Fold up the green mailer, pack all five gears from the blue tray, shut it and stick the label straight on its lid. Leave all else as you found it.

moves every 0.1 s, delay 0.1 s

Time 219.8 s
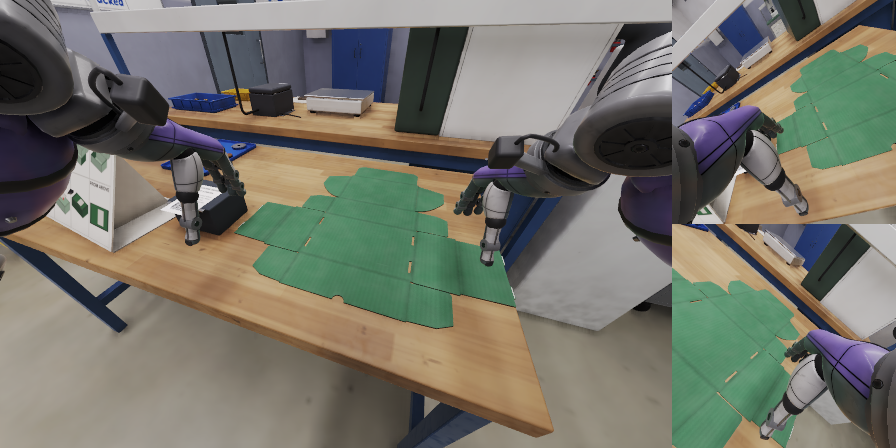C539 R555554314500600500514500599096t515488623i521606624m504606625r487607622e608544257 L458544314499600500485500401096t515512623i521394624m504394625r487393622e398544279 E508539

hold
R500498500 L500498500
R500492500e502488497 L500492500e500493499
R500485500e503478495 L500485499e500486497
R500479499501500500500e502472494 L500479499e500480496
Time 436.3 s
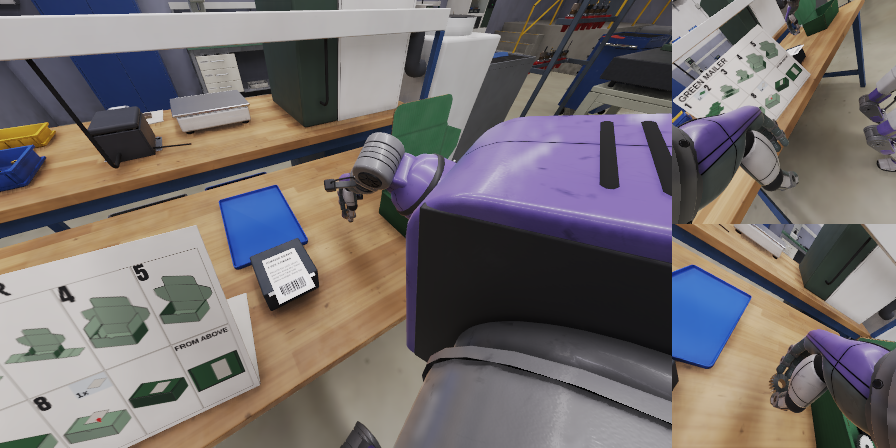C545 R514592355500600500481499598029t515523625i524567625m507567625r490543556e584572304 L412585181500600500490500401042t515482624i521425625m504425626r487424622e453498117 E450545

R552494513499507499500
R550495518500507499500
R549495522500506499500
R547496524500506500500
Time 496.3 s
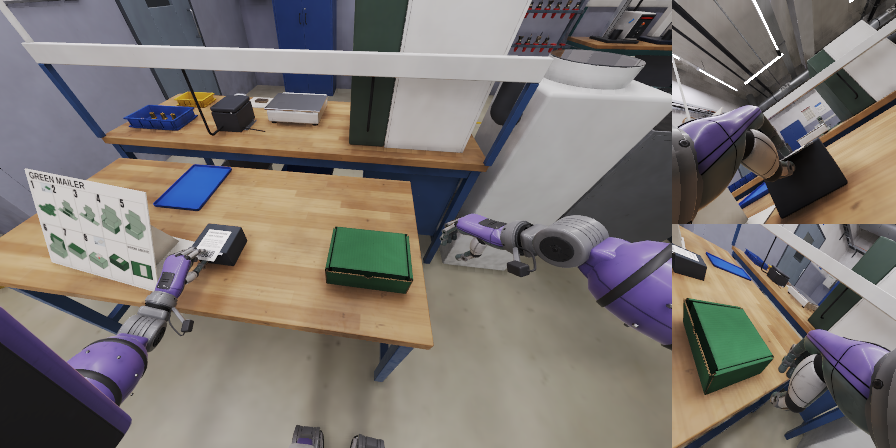C547 R574611331492598515455483588031t515524624i521570625m504570625r488570621e620556236 L404635342512553584493585448001t515465624i516442625m506457574r490460566e405590230 E507547

Lt501487496i502512496m500500497r500500497
Lt501489497m500500497
Lt500494498i501508497m500500497r500500497
L500501501i501509496m500500497r500500497
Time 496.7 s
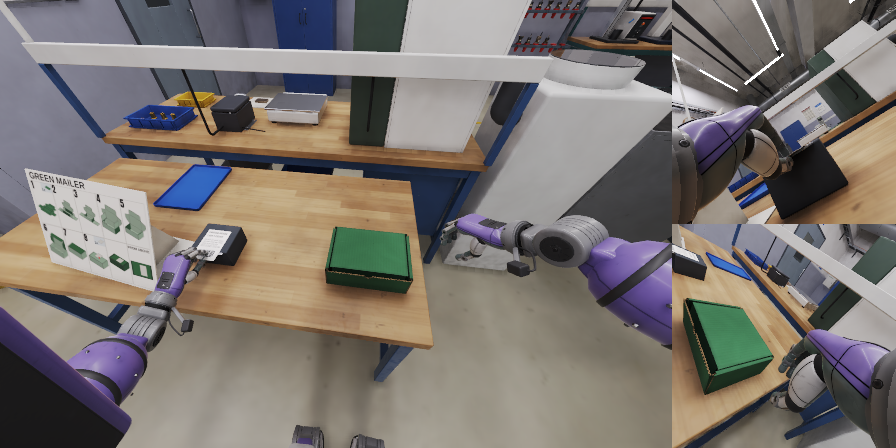C547 R574611331492598515455483588031t515524624i521570625m504570625r488570621e620556236 L404634343512553584493585448000t516459623i516445624m506456570r490460562e405590230 E507547

Lt500493498i502511496m500500497
Li502512496m500500497r500499498
Lt501491497m500500497r500499498
Lt501489496i503514494m500500497r500499498
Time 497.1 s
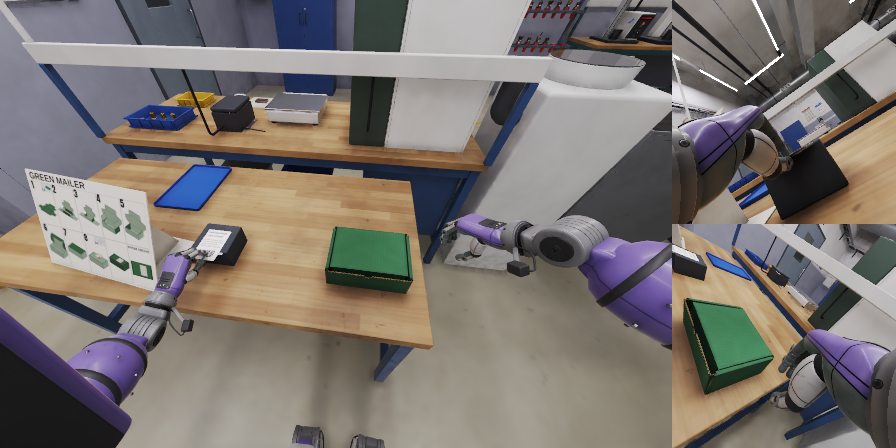C547 R574611331492598515455483588031t515524624i521570625m504570625r488570621e620556236 L404634343512553584493585448000t516459623i516446624m506456567r490459560e405590230 E507547

Lt501488496i503515494m500499498r500499498
Lt501487495i502516493m500499498
Lt501486494i502517492r500499498
Lt501486494i503518492m500500498
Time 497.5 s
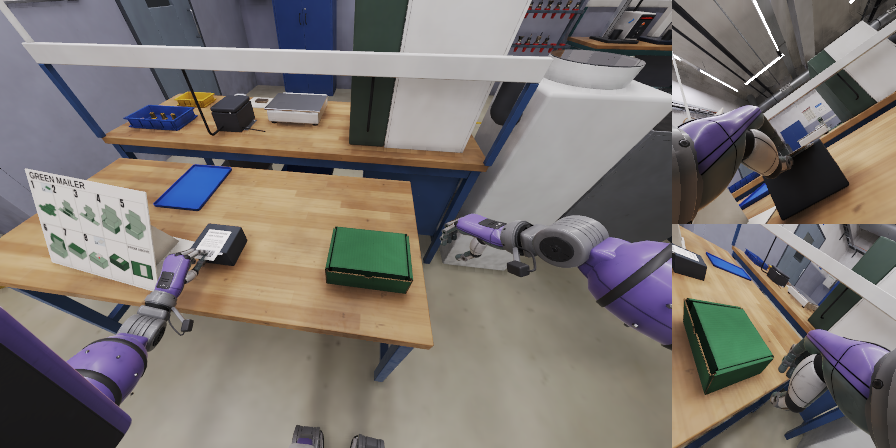C547 R574611331492598515455483588031t515524624i521570625m504570625r488570621e620556236 L404634343512553584493585448000t516458623i516446624m506455565r490458557e405590230 E507547

L500499500
L501495499i500518492
L501492497t500485494i494517492r500499499
L500487496t502485494
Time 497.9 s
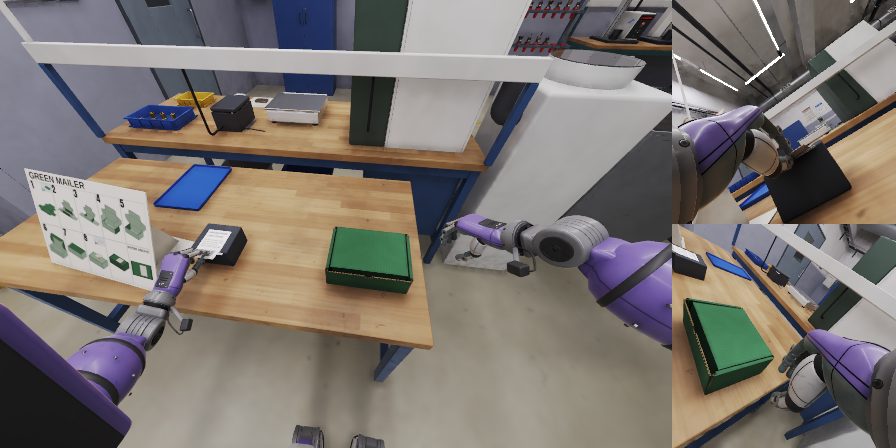C547 R574611331492598515455483588031t515524624i521570625m504570625r488570621e620556236 L404632342512553584493585448000t514459623i517449624m506455563r490457556e404589229 E507547

L498478493t505484493i502514493
L498470491
L498462488
L498457486
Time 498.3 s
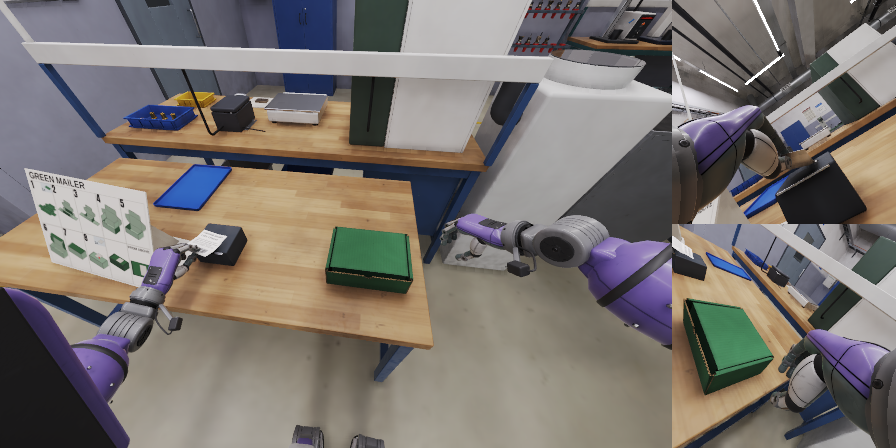C547 R574610331492598516455483588031t515524624i521570625m504570625r488570621e620556236 L403618338512553584493585447000t514458622i517449623m506455563r490456556e400584220 E507547

L498457484
L498465485
L499479490
L500493497t506485494
